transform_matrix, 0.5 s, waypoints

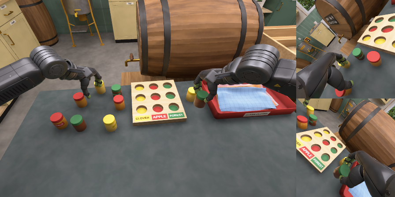R 489 -231 124, 0 0 -100, 96 27 0, 36, tips 15 21 124, 24 72 125, 6 73 125, -10 42 56, -22 42 51. L 575 201 88, 0 0 -100, -94 34 0, 58, tips 15 -10 125, 24 -83 125, 6 -84 126, -10 -40 66, -21 -39 59. Base. Head -3 42. Camera 117 -5 512, 68 -4 -73, -5 -100 0
right matrix: -0.267 0.964 0.000 0.489 0.964 0.267 -0.001 -0.231 -0.001 0.000 -1.000 0.124; gripper: 0.036; thumb: 0.015 0.021 0.124; index: 0.024 0.072 0.125; middle: 0.006 0.073 0.125; ring: -0.010 0.042 0.056; little: -0.022 0.042 0.051
left matrix: -0.342 -0.940 0.003 0.575 -0.940 0.342 0.002 0.201 -0.003 -0.002 -1.000 0.088; gripper: 0.058; thumb: 0.015 -0.010 0.125; index: 0.024 -0.083 0.125; middle: 0.006 -0.084 0.126; ring: -0.010 -0.040 0.066; little: -0.021 -0.039 0.059
base: 0.000 0.000 0.000
head: -0.052 0.734

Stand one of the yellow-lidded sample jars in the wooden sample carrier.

right matrix: -0.267 0.964 0.001 0.645 0.964 0.267 -0.002 -0.136 -0.002 0.001 -1.000 0.121; gripper: 0.022; thumb: 0.016 0.041 0.120; index: 0.023 0.061 0.123; middle: 0.006 0.062 0.122; ring: -0.010 0.043 0.056; little: -0.022 0.042 0.050
left matrix: -0.336 -0.942 0.000 0.635 -0.942 0.336 0.001 0.202 -0.001 0.000 -1.000 0.104; gripper: 0.059; index: 0.024 -0.084 0.125; ring: -0.010 -0.040 0.067
